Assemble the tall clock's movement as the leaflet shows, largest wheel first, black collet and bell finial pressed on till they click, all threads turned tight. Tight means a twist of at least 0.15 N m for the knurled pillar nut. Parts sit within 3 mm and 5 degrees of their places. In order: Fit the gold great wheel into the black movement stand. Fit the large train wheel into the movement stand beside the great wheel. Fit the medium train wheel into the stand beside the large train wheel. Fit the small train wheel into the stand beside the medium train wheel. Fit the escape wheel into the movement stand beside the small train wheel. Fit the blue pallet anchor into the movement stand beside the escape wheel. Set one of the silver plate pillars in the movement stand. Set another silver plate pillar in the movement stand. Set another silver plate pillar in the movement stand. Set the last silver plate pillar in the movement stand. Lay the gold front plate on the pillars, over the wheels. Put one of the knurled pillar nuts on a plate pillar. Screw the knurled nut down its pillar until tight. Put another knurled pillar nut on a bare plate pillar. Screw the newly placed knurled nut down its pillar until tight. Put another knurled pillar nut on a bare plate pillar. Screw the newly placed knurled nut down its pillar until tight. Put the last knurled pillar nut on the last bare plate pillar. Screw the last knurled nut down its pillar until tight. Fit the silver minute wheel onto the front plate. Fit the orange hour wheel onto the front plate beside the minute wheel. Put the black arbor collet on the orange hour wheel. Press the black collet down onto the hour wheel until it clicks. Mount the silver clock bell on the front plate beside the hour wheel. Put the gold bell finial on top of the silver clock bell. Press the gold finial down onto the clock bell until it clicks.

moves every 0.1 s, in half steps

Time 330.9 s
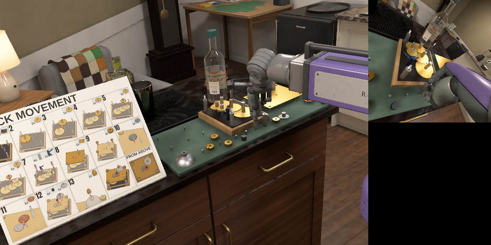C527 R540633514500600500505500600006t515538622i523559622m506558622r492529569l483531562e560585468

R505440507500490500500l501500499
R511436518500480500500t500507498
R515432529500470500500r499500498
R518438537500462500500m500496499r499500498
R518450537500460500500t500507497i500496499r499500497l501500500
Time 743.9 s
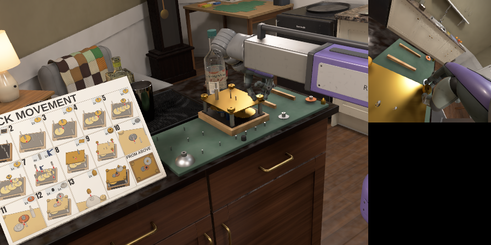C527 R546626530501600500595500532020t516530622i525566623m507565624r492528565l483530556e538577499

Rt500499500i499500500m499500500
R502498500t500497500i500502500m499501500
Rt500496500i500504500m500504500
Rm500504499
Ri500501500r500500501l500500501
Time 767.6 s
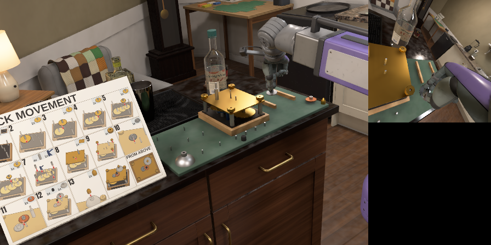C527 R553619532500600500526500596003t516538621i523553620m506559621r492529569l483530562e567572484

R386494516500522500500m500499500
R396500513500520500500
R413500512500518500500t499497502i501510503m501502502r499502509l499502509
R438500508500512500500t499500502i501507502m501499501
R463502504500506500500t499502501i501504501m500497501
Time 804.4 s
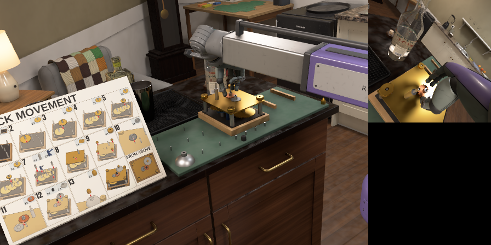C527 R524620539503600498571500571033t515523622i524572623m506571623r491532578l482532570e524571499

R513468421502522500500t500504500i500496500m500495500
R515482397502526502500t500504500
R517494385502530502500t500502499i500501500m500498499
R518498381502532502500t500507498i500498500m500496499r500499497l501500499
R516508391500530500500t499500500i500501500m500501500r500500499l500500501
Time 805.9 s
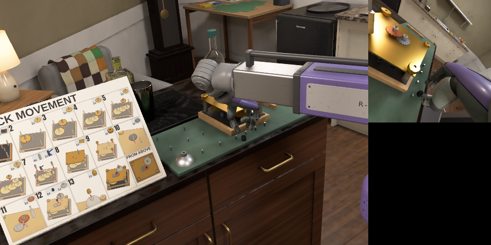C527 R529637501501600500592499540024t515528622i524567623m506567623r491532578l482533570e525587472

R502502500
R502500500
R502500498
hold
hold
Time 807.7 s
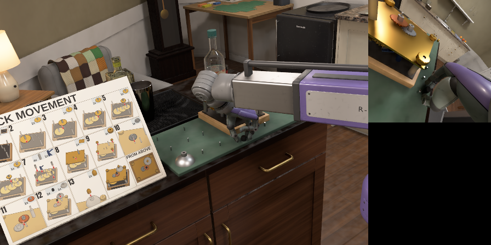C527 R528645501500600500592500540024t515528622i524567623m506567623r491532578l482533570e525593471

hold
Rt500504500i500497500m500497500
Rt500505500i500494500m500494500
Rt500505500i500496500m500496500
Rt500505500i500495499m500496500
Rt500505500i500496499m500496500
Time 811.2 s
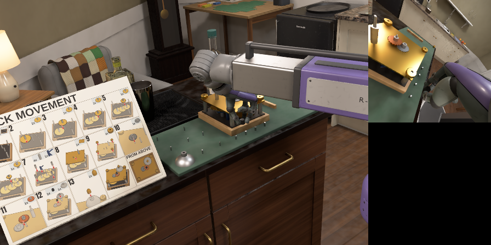C527 R528628501500600500591500542010t516536622i524561623m506560623r492530570l483531562e525579471

R499428530500486498500t500505499i499498500m499494498r500500497l501500500
R497450544500476498500t500506498i499497499l501500499
R495470554500468498500t500507498r500500496l501500498
R495486564500462498500
R496494572500460498500i500498500r500500496
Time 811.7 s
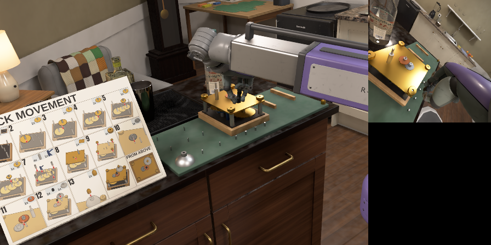C527 R527617513502600500580498560009t515536622i523560622m506559623r492530568l483531560e526570477

R496498574502460498500
R496500574502462498500
R496500574502462498500
R495500570502462498500
R496500560504464499500
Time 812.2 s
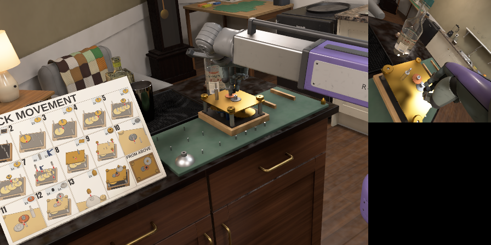C527 R525617531504600501555497583008t515536622i524560622m506559623r492529566l483530559e529570489

R498502550504468499500
R498502536504478501500
R500502524502490500500
R502502514
R501502508
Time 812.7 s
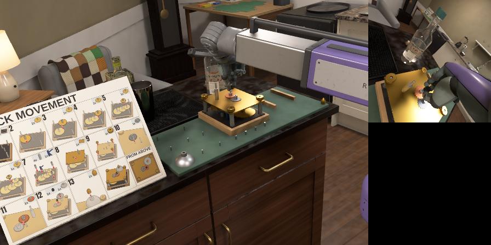C527 R524618540505600503541495591008t515536622i524560622m506559623r492529566l483530559e532571494

R502500502
R502500500
hold
R502498500500498500500
hold
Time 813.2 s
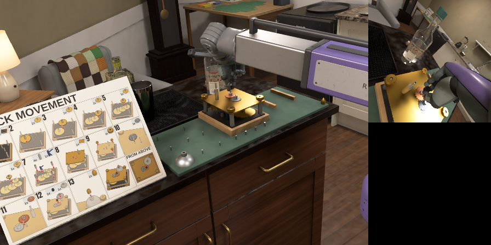C527 R524618541505600504541495591008t515536622i524560622m506559623r492529566l483530559e532572495

hold
hold
R504498499495500505500
R504500499490500509500t499507498m500495498l501501500
R504506501493500507500
R502510500
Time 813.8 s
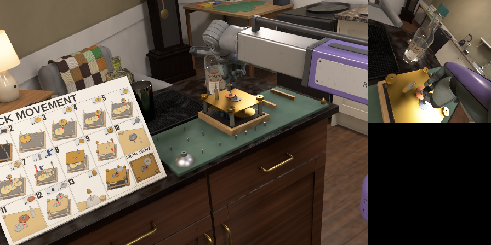C527 R524619541501600499541500591008t515536622i523560622m506559623r492529566l483531558e533571496

R502510498t500505498i500499500m501496498r499500499l501500502
R504508499r499500500
Rr500500501l500500503
Rr500500501
R502500498
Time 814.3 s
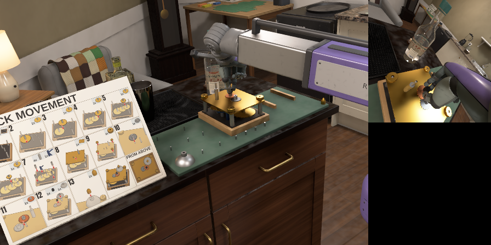C527 R524621541501600499541500591009t515536622i524560622m507559623r492530568l483531560e534573496

hold
hold
hold
Rt500503499m500498499
R502496498t501500500i500499500m500499500l500500499
Rt500499500i500501500m500501500l500500499
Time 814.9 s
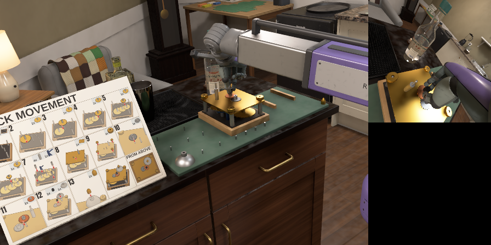C527 R524621541501600499541500591010t515535622i524560622m507559623r492530568l482531561e534573496

Rl500500501
Rt500499500i500502501m500501500l500500501
Rt500499500m500501500
Rt500497500i500503501m500503500
Rt500498500
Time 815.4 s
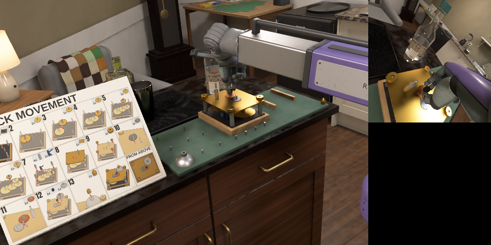C527 R524621541501600499541500591014t515533622i524563623m507562623r492530568l482531561e533573496

Ri500501500r500500503l500500502
Rr500500505l501500505
Rt500498500i500501500m500502500r500500505l501501504
Ri500502500r500500504
Rm499502500r499501503l500501502
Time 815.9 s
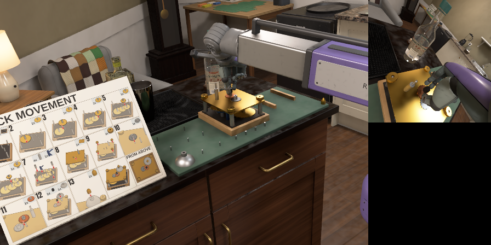C527 R524621541501600499541500591020t515530622i524565623m507565623r492529574l483532565e534573496

Rr499501503l500500502
Rr499502503l500501505
Rr500501502l500501502
Rl500501502
Rl500500502
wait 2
R502492500
R500486500
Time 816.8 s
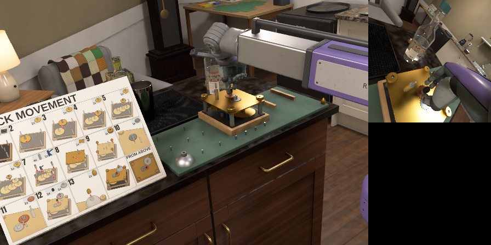C527 R524620541501600499541500591021t515530622i524566623m506566623r491531578l482532570e533573496

R500482500
R502484498
R504488499
hold
hold
Rt500502500i500498500m500498500
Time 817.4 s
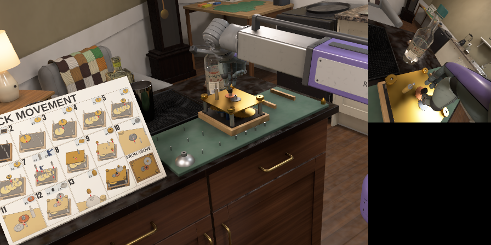C527 R524618541501600499541500591020t515530622i524565623m506565623r491531578l482532570e533570497

Rt500506500i500495500m500495500
Rm500495500
Rt500505500i500495499m500495500
R502496498t500505500i500496499m500495500
Rt500505500m500495500
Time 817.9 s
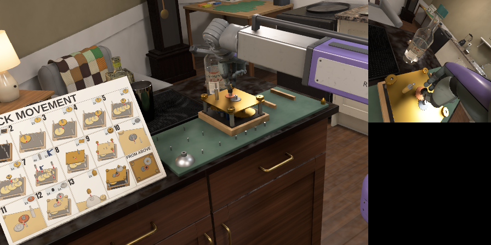C527 R524618541501600499541500591005t515538622i524558622m506558623r491531578l482532570e533570497

Rt500505500i499500500m500495500
Rt500505500i500501501m500495500
Rm500496500
Rm500499500
Ri500496499
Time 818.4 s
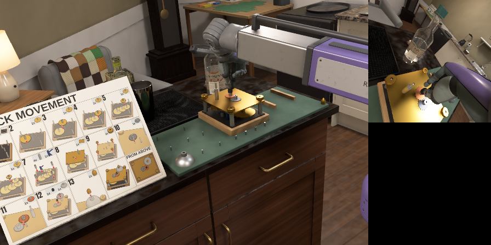C527 R524617541501600499541500591000t515543623i524559622m506554624r491531578l482532570e533570497

Ri500495499
hold
R502502498i500496499
R502504498t501506497i499498499m500496498
R502506498t503520490i498492497m499489494r500499496l501500498
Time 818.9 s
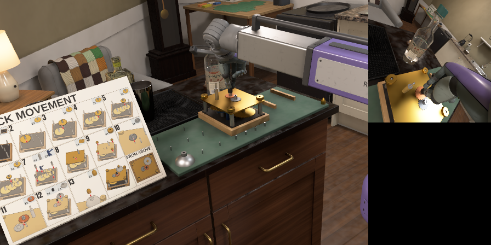C527 R524618541501600499541500591000t515544622i524553621m506554623r491531578l482532570e533570496

R502510500t505533479i496485494m498481489l501499496
R500512500t508542468i495480491m498475484r500499496
R500514502i496480490r500499496l501499496
R500518502r500499496l501500496
R501518504i496482491m498481487r500499496l501500496
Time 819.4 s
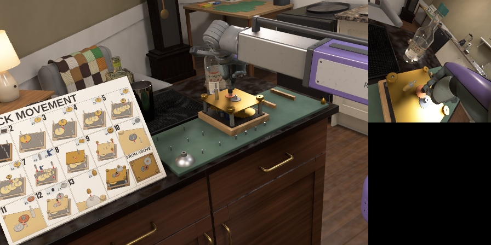C527 R524619540501600500541500591000t515547620i523551620m506548621r492530572l483531563e533571496

R501518506m498482487r500499496l501500496
R501520506r500499496l501500496
Rt509538470r500499496
Rr500499496l500500498
Rr500500496
Rl500500499
Rr500500497
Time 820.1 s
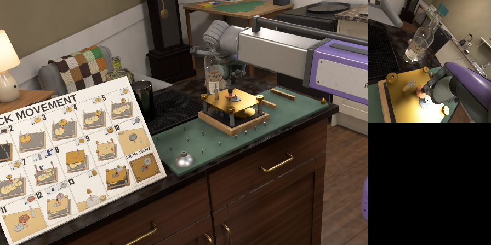C527 R524619540500600500541500591000t514547620i523551620m506548621r492528565l483531556e533572496

hold
Rr500501498
R501516506t507533477i497485493m499485490r500501498
R501508506t505526484i498489496m499489494r500500497
R501500504t505523487i498492497m499492495r500500499l500500501
R501496504t503507495i500501500m500502499r500500503l500500502
R499494504t500488500i501511502m500514501r499502510l500500509
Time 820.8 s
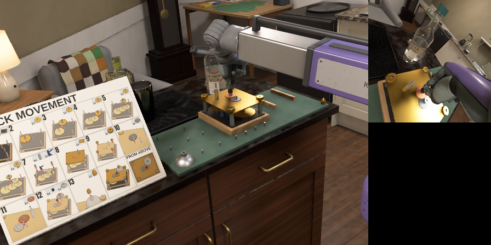C527 R524618541501600499541500591000t516546621i523553621m508549621r492528565l483531557e533571496

Rt499482501i501513502m499516502r499501507l499501513
R504496501i501511502m500515502
Ri500506501r500501503
R502502498r500501503
R502510498r500501503l501501502
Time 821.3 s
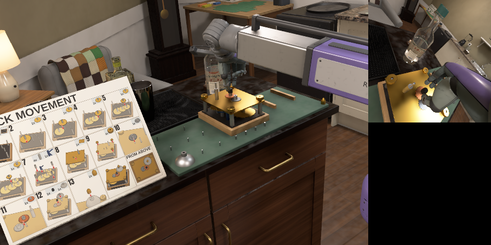C527 R524618541501600499541500591024t515528622i524567623m506567623r492531575l481532569e533571497

R502514498r500501502l501501502
R504512501
R502508500
R502504498
hold
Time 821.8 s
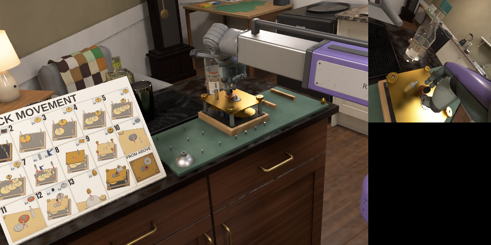C527 R524621541501600499541500591025t515528622i524567623m506567623r492532578l482532571e533573497

hold
hold
Rt500503500i500496500m500496500
Rt500507500i500495500m500493500
Ri500494499m500495500
Ri500495499m500495500
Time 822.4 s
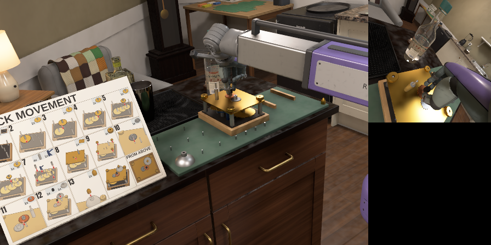C527 R524621541501600499541500591013t515534622i524561623m506562623r492532578l482532571e533573496

Rt500504500m500495500
Ri499503501m500499500
Rt500501499i499502500m500498499
Rt500505498i499499500m500496498r500499498l501500498
Rm499495498r500499496l502499496
Rt500502499i500499500m500497498r500499496
Rt500503499m500496499r500499496l502499496
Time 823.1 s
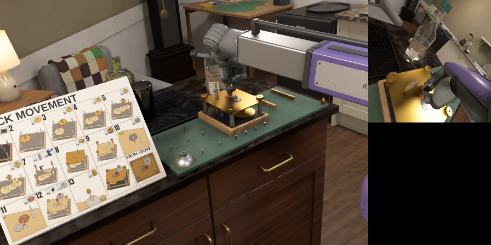C527 R524621541501600499541500591010t515536621i523561623m506560623r492531574l483531567e533573496

Rt500504499i500499500m500496499r500499496l501499496
Rt500505498i500498499m500496498r500499496
R502496498t501507498i500497499m500494498r500499496l501500497
R502494498r500499496l501500497
R502492500i499497500r500499496
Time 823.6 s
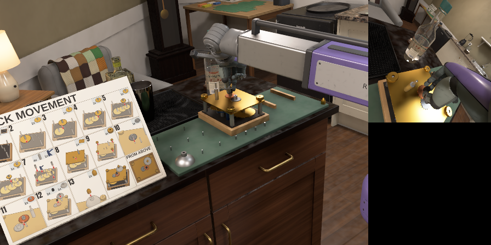C527 R524621541501600499541500591009t516536621i524561622m507560623r492529569l483530561e533573496

R502492500t501508497m499493497r500499496l501500498
R502492498t501509497i499496499r500500496l501500498
Rl501501498
Rr499500497
Rr499500497l500501499
hold
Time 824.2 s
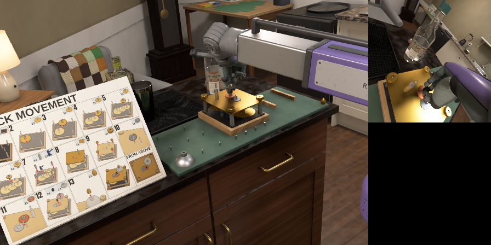C527 R524620541501600499541500591008t516537622i523560622m506559623r492529564l482531557e533572496

hold
Rt500504499i500498500m500497499r500500499
R502494498t500499500i500501500m500501500r500500501
hold
Rt500499500i500501500m500501500
Rt500499500i500501500m500501500
Rt500498500i500502500m500501500
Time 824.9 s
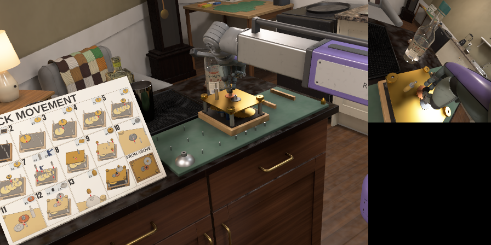C527 R524620541501600499541500591012t515535622i524562623m506561623r492529565l483531557e533572496

Rm500502500
Ri500501500
Rt500498500m500502500r500500503l500500504
hold
Rt500496500i500503500m500503499r499502509l500500508
Ri500502500l500500505
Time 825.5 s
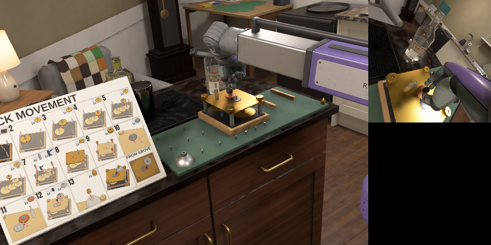C527 R524620541501600499541500591018t515531622i524564623m506564623r492529570l482531562e533572496

Ri500502500m500502500r500501505l500501507
Rr500501503l500501506
Rr500501503l500501504
hold
Rl500501502
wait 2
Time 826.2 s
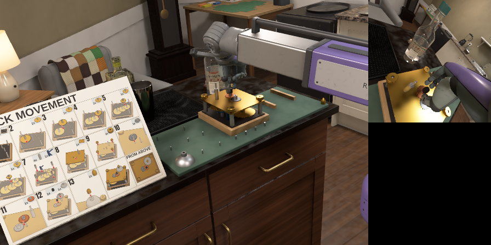C527 R524620541501600499541500591022t515529622i524566623m506566623r491531578l482532570e533572496

R500478498
R497462493500498502500t500498500i500502500m500501500
R489462478500488502500
R482478465500476500500
R475488455500468500500
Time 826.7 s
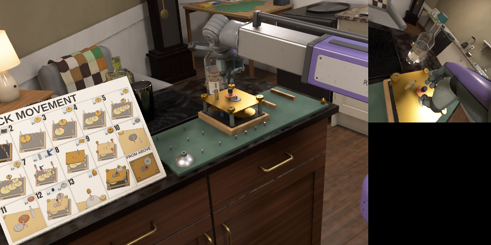C527 R522614538500600499533501594025t515528622i524568623m506567623r491531578l482532570e533567493

R472492451500462500500
R470496448500460500500
R467498444500460502500
R467498444500460502500
R467498442500460502500
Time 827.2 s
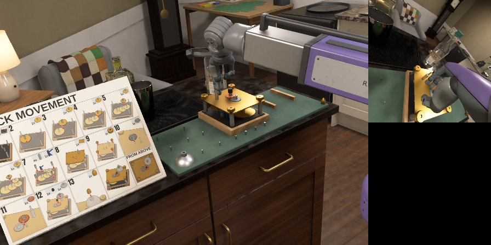C527 R512613523501600500496500600025t515527622i524568623m506567623r491531578l482532570e536567478

R467498444500460502500
R467498444500460502500
R467498444500460502500
R467498444500460502500
R467498444500462500500
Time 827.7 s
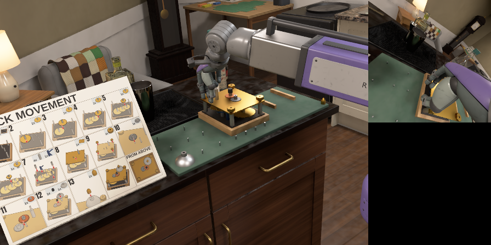C527 R504613510500600500465500594025t515527622i524568623m506567623r491531578l482532570e537567470

R467498444500460500500
R467500444500460502500
R468504446498460502500
R470510448498462502500
R472518451498466502500
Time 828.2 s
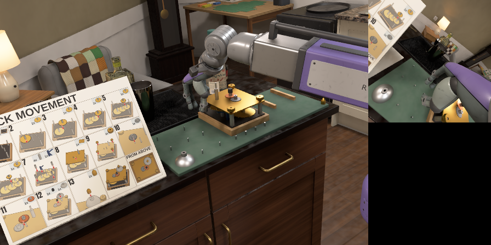C527 R495614497500600500436500576025t515527622i524568623m506567623r491531578l482532570e536568463

R473530453500470502500
R473538455500476500500
R476542460500478500500
R478548464498480502500
R479548466498480502500
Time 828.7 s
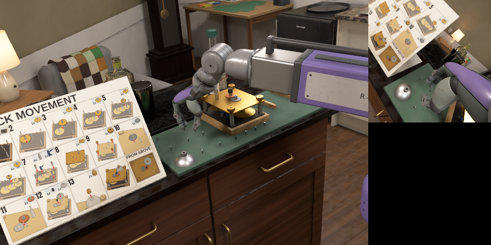C527 R488624486500600500420500560025t515527622i524568623m506567623r491531578l482532570e534576458

R481548466500482502500
R486536473500486502500
R493524483500490500500
R496512489500494500500
R497508493
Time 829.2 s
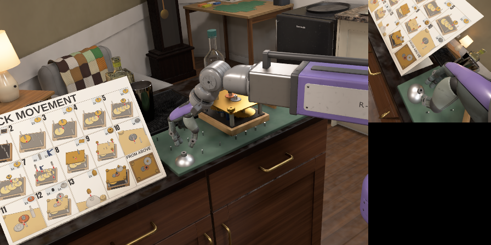C527 R484633480500600500414500551025t515527622i524568623m506567623r491531578l482532570e532583456

hold
R502500498500498500500
hold
hold
hold
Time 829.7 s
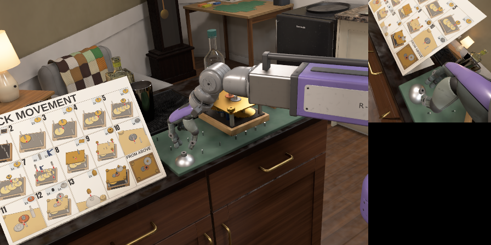C527 R484634479500600500413500550025t515527622i524568623m506567623r491531578l482532570e532584456

R498514498498500502500
R496528497
R498530498
R500522498
R502512498
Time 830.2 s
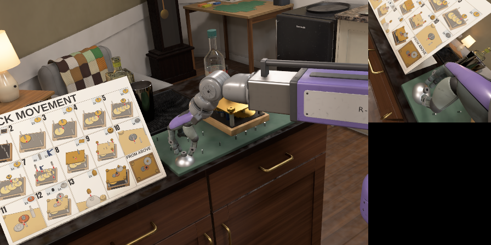C527 R483639479500600499413500550025t515527622i524568623m506567623r491531578l482532570e531589456

R502506498
hold
R502500500
R502500500
hold
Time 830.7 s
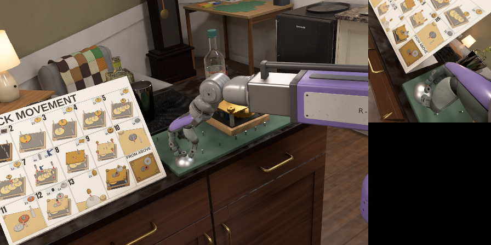C527 R483641479499600499413500550025t515527622i524568623m506567623r491531578l482532570e531590456

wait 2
Rt500503500i500498500m500496500
Rt500507500i500494500m500494500
Rt500510500i500491499
Rt500504501i500495500m500494500
Rt500504500i500497499
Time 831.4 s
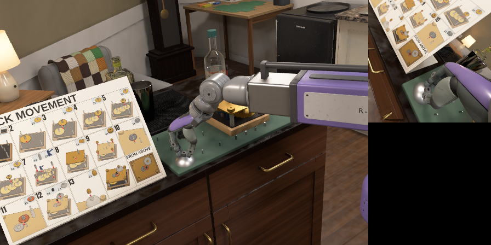C527 R483640479499600499413500550012t515534623i524560622m506562624r491531578l482532570e531590456

Rt500498500
Ri500499500
Ri500500501
hold
Ri500498500
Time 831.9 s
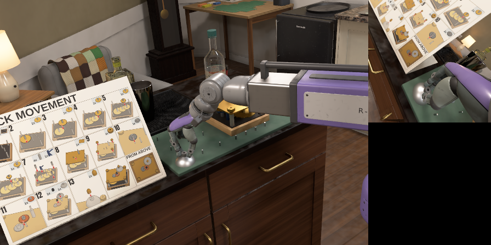C527 R483640479499600499413500550013t515532622i524560622m506561624r491531578l482532570e531590456

Rt501507498i500499500m500494498l501500500
Rt501511497i499497500m500492497r500499496l501499497
Rt501512496i499497499m500492497l502499496
Rm499492497r500499496
Rr500499496l502500496
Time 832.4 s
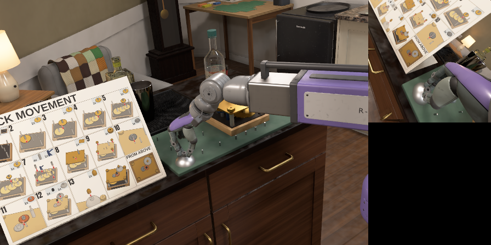C527 R483640479499600500413499550009t515535622i523559622m506559624r492530574l483531566e531590456

Rr500499496l501499496
Rr500499496l501499496
Rr500499496l501499496
Rr500499496l501500497
R502500500r500499496l501500497
R502492500i499497499r500499496
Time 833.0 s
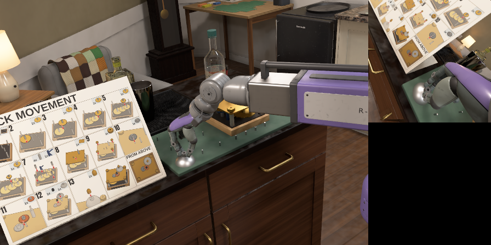C527 R483640479499600500413500550009t515535622i523558622m506559623r492528568l484530559e531589456

R502484500
R502480500r500500497l500501499
R502482500
R502486500
R502490500
